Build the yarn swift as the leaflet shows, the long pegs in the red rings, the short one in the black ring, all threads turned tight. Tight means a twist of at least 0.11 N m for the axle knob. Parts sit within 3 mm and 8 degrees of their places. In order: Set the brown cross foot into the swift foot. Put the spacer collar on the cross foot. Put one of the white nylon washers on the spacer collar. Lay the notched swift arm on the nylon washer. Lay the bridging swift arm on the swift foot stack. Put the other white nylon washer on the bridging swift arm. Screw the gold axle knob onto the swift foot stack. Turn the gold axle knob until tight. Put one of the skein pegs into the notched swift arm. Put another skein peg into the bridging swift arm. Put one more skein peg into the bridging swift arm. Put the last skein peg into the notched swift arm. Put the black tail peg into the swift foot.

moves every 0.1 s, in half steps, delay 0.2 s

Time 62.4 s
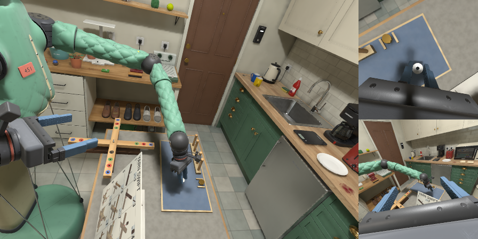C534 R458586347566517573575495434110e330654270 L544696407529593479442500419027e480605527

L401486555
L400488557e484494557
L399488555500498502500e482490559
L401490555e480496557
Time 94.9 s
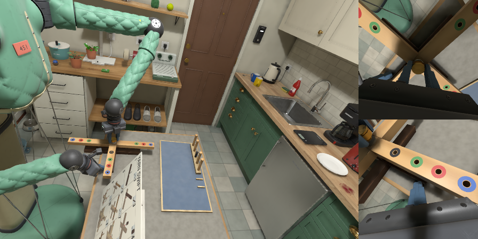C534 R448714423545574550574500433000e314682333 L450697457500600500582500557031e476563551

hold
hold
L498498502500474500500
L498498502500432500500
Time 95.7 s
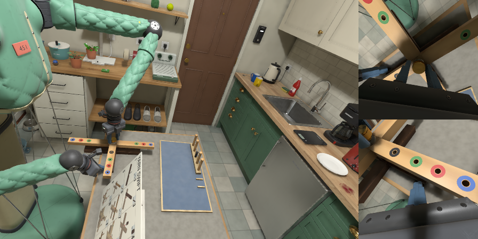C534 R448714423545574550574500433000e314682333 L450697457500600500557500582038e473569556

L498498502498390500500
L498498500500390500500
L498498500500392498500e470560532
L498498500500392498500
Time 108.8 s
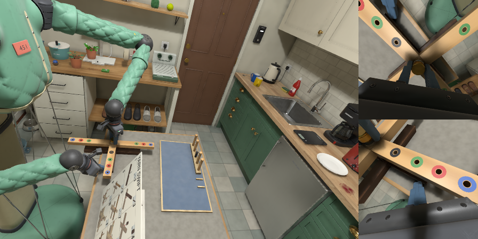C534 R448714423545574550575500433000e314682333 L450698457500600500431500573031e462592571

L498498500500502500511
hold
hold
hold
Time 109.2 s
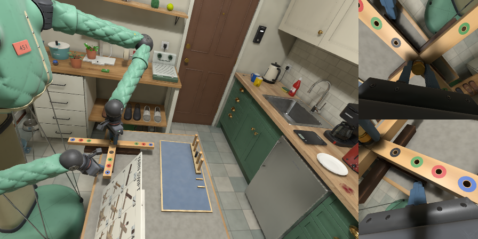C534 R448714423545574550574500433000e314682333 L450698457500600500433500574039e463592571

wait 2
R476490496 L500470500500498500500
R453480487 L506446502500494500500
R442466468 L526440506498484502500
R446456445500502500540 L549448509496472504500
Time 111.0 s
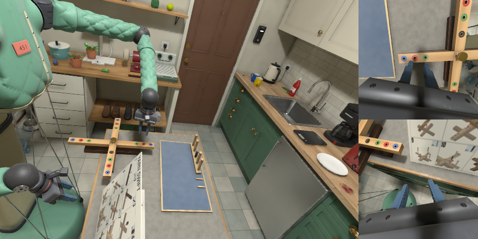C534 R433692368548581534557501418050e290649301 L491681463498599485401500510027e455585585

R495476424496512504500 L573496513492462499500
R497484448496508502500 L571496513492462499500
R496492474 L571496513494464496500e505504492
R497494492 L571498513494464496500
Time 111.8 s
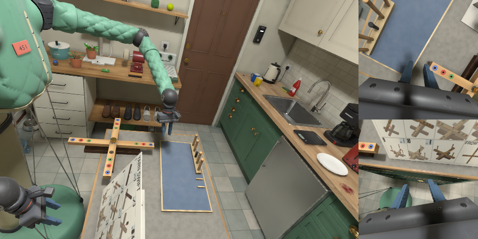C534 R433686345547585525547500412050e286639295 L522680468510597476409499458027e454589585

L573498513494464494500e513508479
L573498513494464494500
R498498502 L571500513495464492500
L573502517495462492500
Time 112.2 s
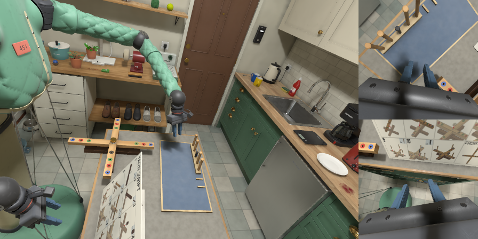C534 R433686345547585525547500412050e286640296 L538681471520595476425499434027e456591582

L573502515495462492500
L571502515495462492500
L569504515495464492500
L567506516497466492500e519512461
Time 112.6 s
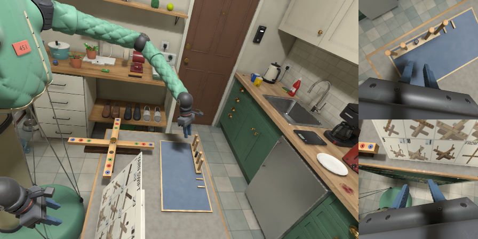C534 R433686345547585525547500412050e286640296 L552681474529593479442500418027e458594577

L555508512497472492500
L537508510500480494500
L516504507
hold
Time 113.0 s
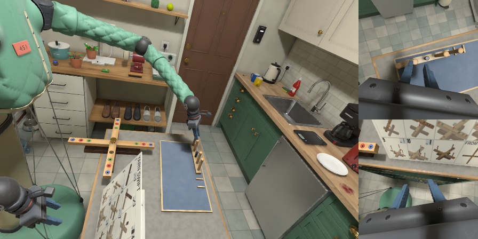C534 R433686345547585525547500412050e286640296 L567683477539591485465500406027e461596571

hold
hold
hold
hold
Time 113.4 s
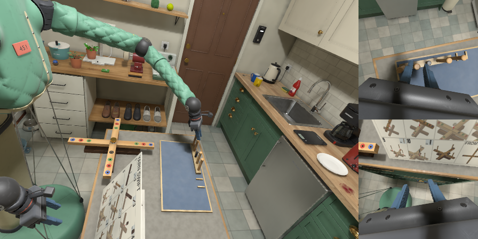C534 R433686345547585525547500412050e286640296 L571684478541590488471500404027e462597570

hold
L498498502
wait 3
L498524502
L498554502
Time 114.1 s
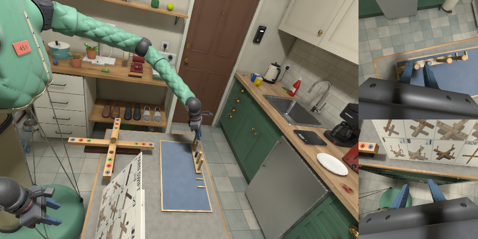C534 R433686345547585525547500412050e286640296 L571685478541590488471500404027e462597570

L496572502
L500568502
L498556500
L496540502e503522478
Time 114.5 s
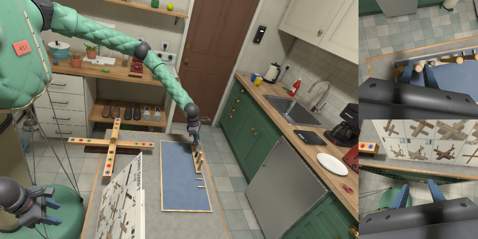C534 R433686345547585525547500412050e286640296 L571696478541590488471500404027e462603567

L496518502e505508484
hold
hold
L498496502498500500473
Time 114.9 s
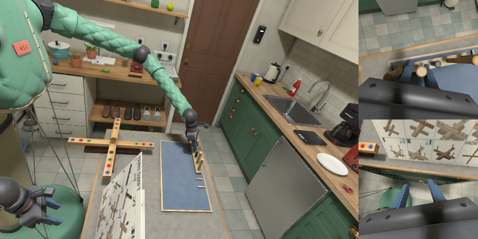C534 R433686345547585525547500412050e286639296 L571704478541590488471500404027e462607564

hold
hold
hold
hold
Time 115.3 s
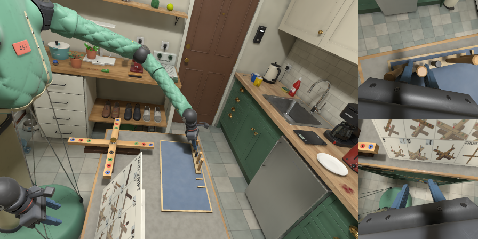C534 R433686345547585525547500412050e286640296 L571704478541590487471499404027e461607564

hold
hold
hold
hold
hold
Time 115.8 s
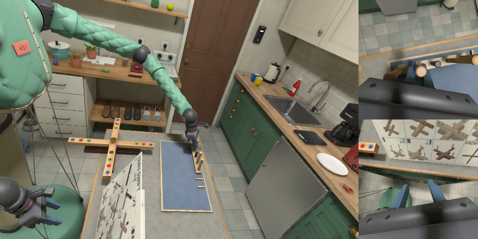C534 R433686345547585525547500412050e286640296 L571704478541590487471499404013e461607564

L498474502
L498450502
L498436502
L492438503
L478434499500506500500
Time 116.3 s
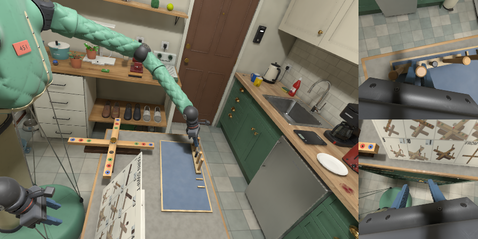C534 R433686345547585525547500412050e286640296 L571699478541590487471499404013e462605566

L458434495500514500500
L429442489500524500500e487468541
Re513502489 L407452486500530500500e479470548
L393466485500534500500e473478550
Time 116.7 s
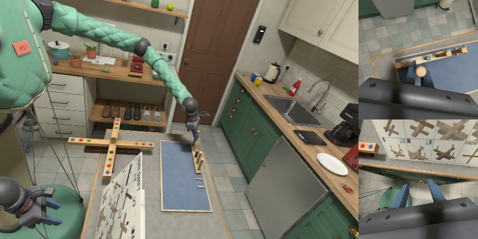C534 R433686345547585525547500412050e286639296 L565685477540590485465500407013e460598572

L387472484500538502500
L387480482500540502500
L387484482500540502500
L385488482498538502500e474490536
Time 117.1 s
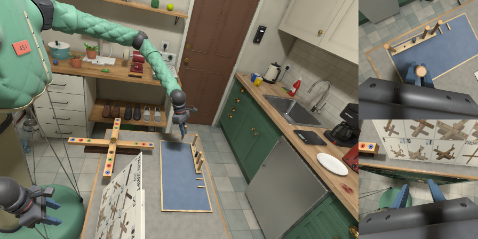C534 R433686345547585525547500412050e286639295 L543677473536590475442500418013e454593584

L383490482498538502500e476486534
L383492482500540500500e478490530
L383494484500540500500e480492525
L383496484500538502500
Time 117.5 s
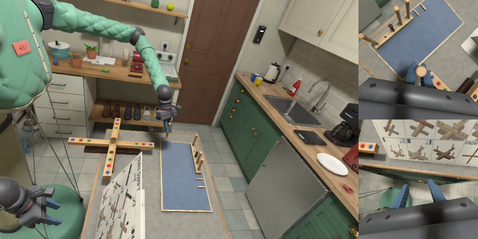C534 R433686345547585525547500412050e286639295 L523675469528590467424500435013e448590592

L383496484500538502500
L383498482500540502500e487498515
L385500486500538502500e491492513
L385500484498538500500e493496509
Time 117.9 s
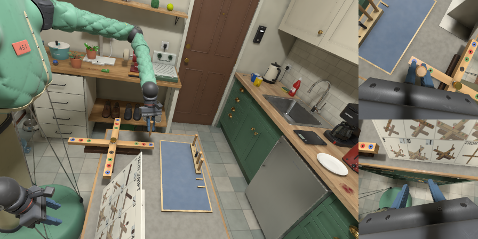C534 R433686345547585525547500412050e286639295 L498674464518590461409501458013e443589598

L385500484498538500500
L385502486500538502500
L383504486500540502500e502504496
L381506486500540500500e505504492
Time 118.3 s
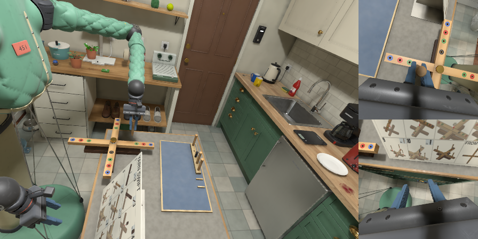C534 R433686345547585525547500412050e286639295 L471675460506590457401501488013e440588601

L385506486500538500500e509506489
L385508486500538502500e513510485
L387508488500538502500e515514479
L383512488500538500500e516520475
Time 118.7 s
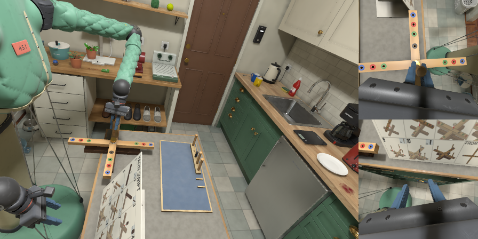C534 R433686345547585525547500412050e286639295 L447676456493590457401501516013e441590600

L387516488500536500500e522522470
L387520488500536502500e524530462
L397522489500534500500e525528460
L421526493500526500500e518528467
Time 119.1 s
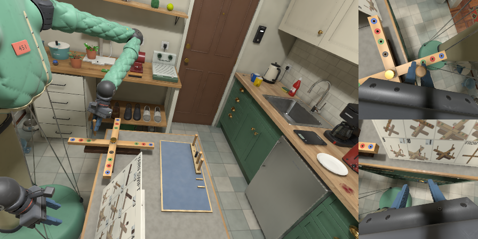C534 R433686345547585525547500412050e286639295 L423680453482590461410500543013e444594595

L448526497500518500500
L474516500
hold
hold
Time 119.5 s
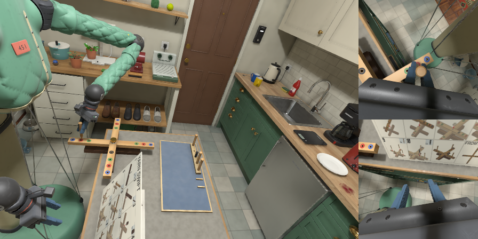C534 R433686345547585525547500412050e286639295 L409685451475590465418500558013e448600588

hold
L496506500
L496516498
L496518500
L498514502
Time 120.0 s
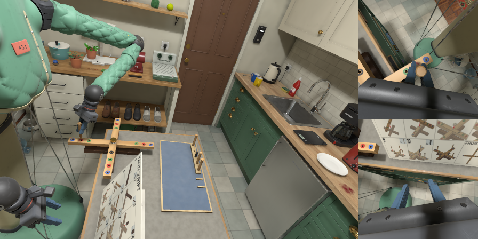C534 R433686345547585525547500412050e286639295 L409685451475590465418500558013e448601588

L498516502
L498518502
hold
hold
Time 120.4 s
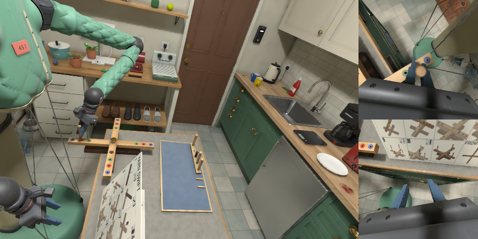C534 R433686345547585525547500412050e286639295 L409690451475590465418500558013e447604587

hold
L498498500500500500516
hold
hold
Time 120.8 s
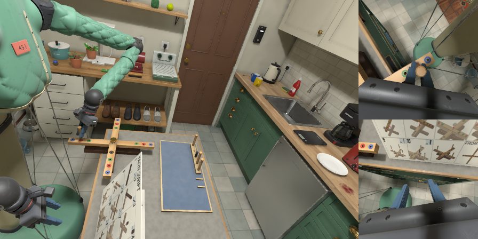C534 R433686345547585525547500412050e286639295 L409691451475590465418500557013e447605587

hold
hold
hold
hold
hold
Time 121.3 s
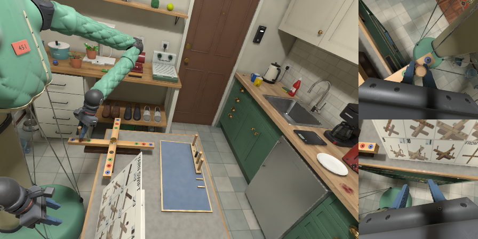C534 R433686345547585525547500412050e286639295 L409691450475590465418500557029e447605587

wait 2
L496472502
L496446502e514464501
L498430502
L500430502
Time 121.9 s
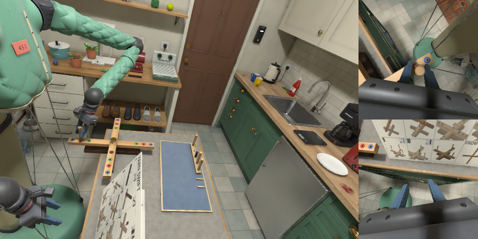C534 R433686345547585525547500412050e286639295 L408688450475590465418500557029e447604587

L508430501500498500500
L524436500500492500500
L558450500500482500500e499452518
L588466500500472500500e493456522
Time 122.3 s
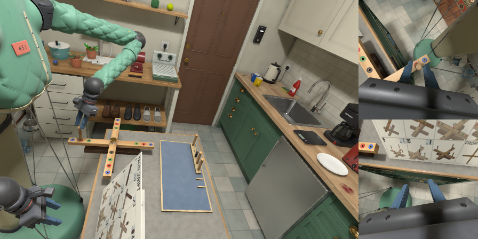C534 R433686345547585525547500412050e286639295 L410674450476590465417500556029e449596589

L610476499500466500500e489468523
L612484498500464500497e489480521
L616486498498462500500e491482515
L614488498498464500500e495488508
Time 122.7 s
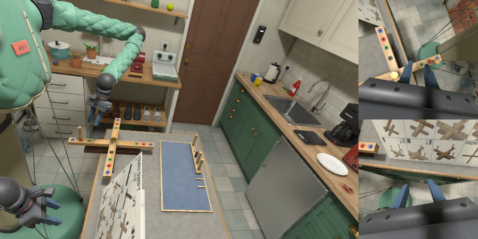C534 R433686345547585525547500412050e286639295 L430667450483590461407500538029e448587593

L616492500500464498500e500492502
L618494500500462498500e504494498
L614496500500462498500
L614496500500462498500
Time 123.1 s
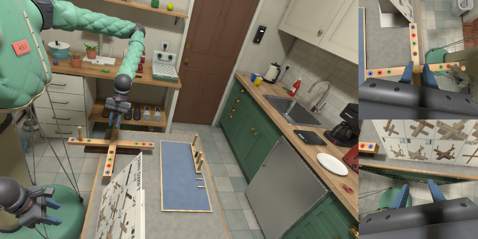C534 R433686345547585525547500412050e286639295 L455665450494590457401500512026e447584595

L616498502500462498500e511504487
L616500502500464498500e517500481
L616502500500464500500e520504475
L616502500500462500500e522506472
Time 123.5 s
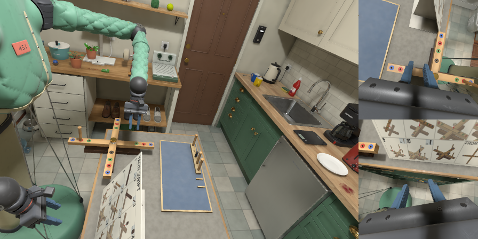C534 R433686345547585525547500412050e286639295 L480665450506590457401500484026e448584593

L614504502500462498500e524510466
L612504502500464498500e524512466
L614506502500464498500e526512462
L616508502500462498500e527514458
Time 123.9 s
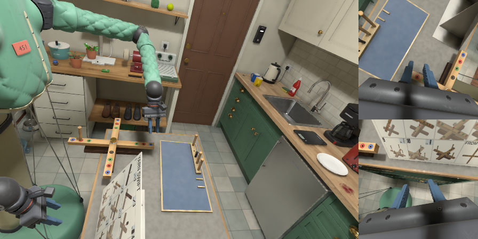C534 R433686345547585525547500412050e286639295 L505666451517590461409499459026e453585588

L614510502500462498500e529512454
L612510502500464498500
L612512502500464498500
L613518504502464498500
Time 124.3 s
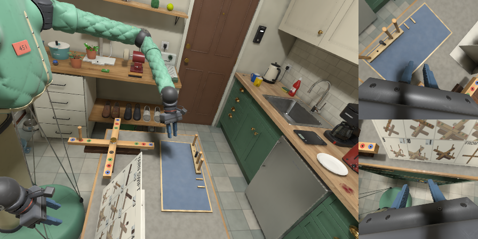C534 R433686345547585525547500412050e286639295 L530669451527590467424499435026e458587580

L610522503502464498500e534518432
L608526503500464498500e533522426
L602534503500466498500e529528424
L592544504500468498500e529530420
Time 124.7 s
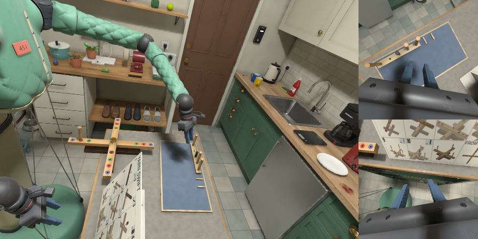C534 R433686345547585525547500412050e286639295 L552672452534590474441499420026e465591568

L564546504502478498500e520530435
L534540504502488498500
L512524503500494498500
hold
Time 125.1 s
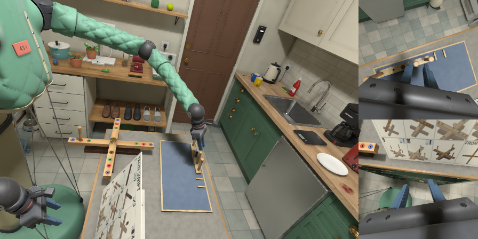C534 R433686345547585525547500412050e286639295 L572682453539591483460500408026e470596555

hold
hold
L498526500
L498556498
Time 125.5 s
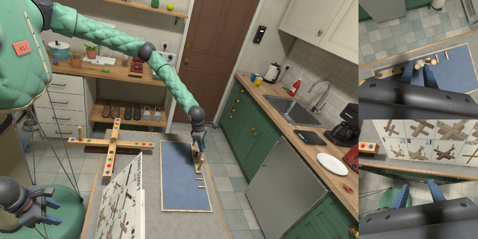C534 R433686345547585525547500412050e286639295 L573684453540590483462500408026e470598553

L496572500
L498568502
L498556504
L496540502
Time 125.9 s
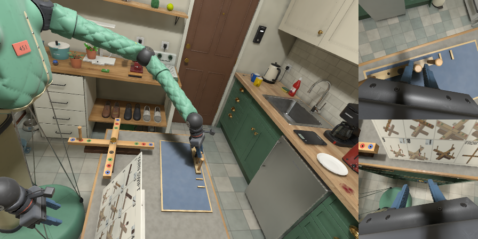C534 R433686345547585525547500412050e286639295 L573696453540590483462500408026e470604550

L496516502
L496504502
hold
L498496502500500500474
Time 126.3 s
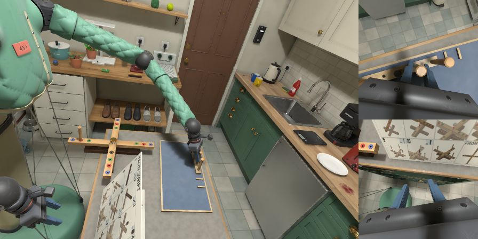C534 R433686345547585525547500412050e286639295 L573704453540590483462500408026e469609547

hold
hold
hold
hold
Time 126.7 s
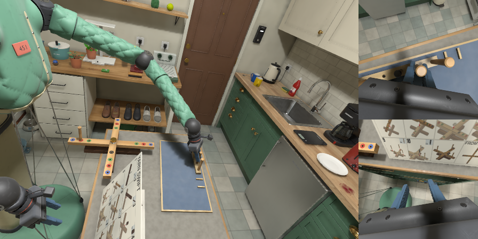C534 R433686345547585525547500412050e286639295 L573704453540590483462500408018e469609547

hold
L498474502
L498452502
L498438502e510468503
L492440499
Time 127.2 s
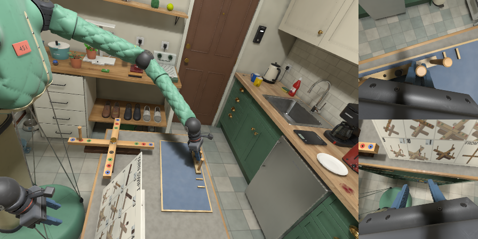C534 R433686345547585525547500412050e286639295 L573701453540590483462500408013e469608548

L482440495500502500500
L461446491500504500500
L435454482500508500500
L410466476500510500500
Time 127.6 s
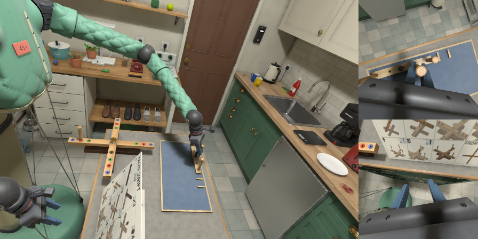C534 R433686345547585525547500412050e286639295 L572691452540590483461500408013e470601552

L396476473500512500500e490492529
L394480469500512500500e491494523
L394486469500512502500e493498516
L394490469500512502500e493502515
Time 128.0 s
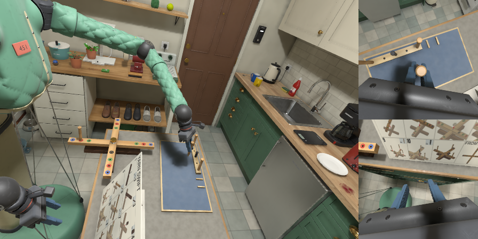C534 R433686345547585525547500412050e286639295 L553683446539590480454501411013e467598560

L396492471500512502500e493506513
L394494471498512500500e493510509
L394496469498512500500e494510504
L392496469500512500500e496512500
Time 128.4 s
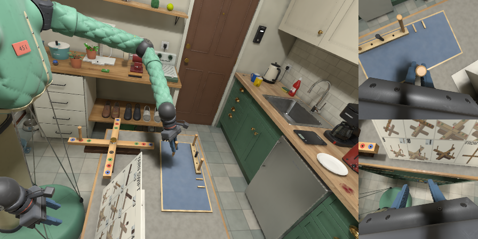C534 R433686345547585525547500412050e286639295 L531681439537590477447500415013e465597564

L394498469500512502500e498514496
L392500469500512502500e498516496
L394500471500512500500e499516492
L394500469500514500500e499520488
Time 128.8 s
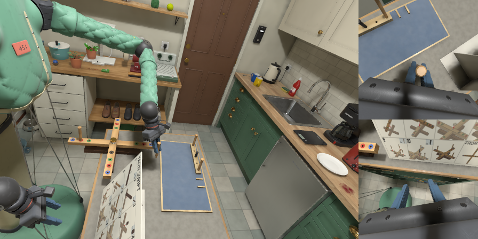C534 R433686345547585525547500412050e286639295 L509680432535590474440500420013e463599566

L396500471500512500500e501520484
L394504471500512502500e503522480
L392506471500512502500e502528476
L396504469500512500500e502530474
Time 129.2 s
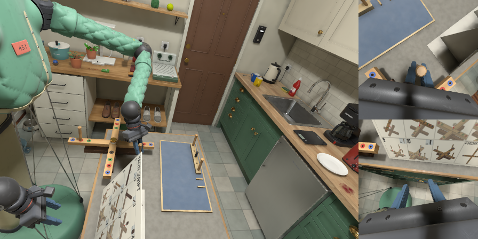C534 R433686345547585525547500412050e286639295 L490681426533590471434500425013e463603564

L398506471500512500500e502530470
L404510474500510500500e502530468
L422512479500508500500e502528474
L447512486500506500500e501522480
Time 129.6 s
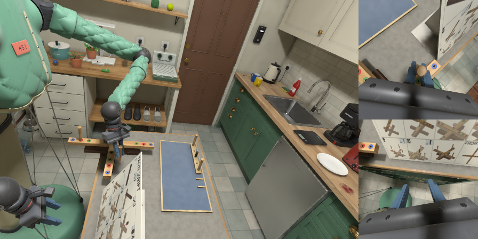C534 R433686345547585525547500412050e286639295 L466683418529590468427500432013e463609559

L472508494
hold
hold
hold
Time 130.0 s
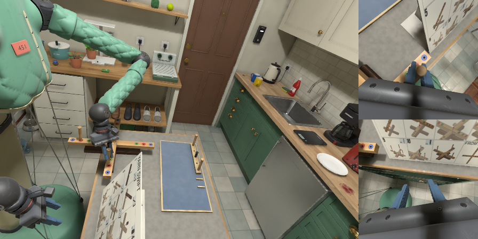C534 R433686345547585525547500412050e286639295 L456685415528590468424500435013e463614555

L498496502
hold
L498502502
L498510500
L498516500
L498516500
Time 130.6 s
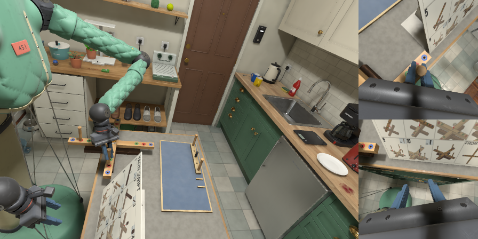C534 R433686345547585525547500412050e286639295 L456686415528590468424500435013e463614555

L498516502
L496516502
L496514502
hold
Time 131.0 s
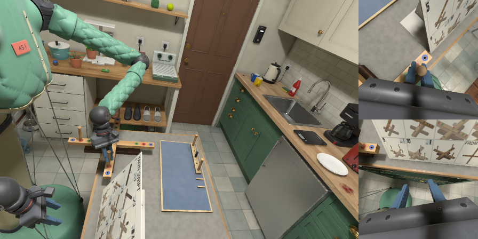C534 R433686345547585525547500412050e286639295 L456689415528590468424500435013e462617554

hold
hold
L498498502500500500516
hold
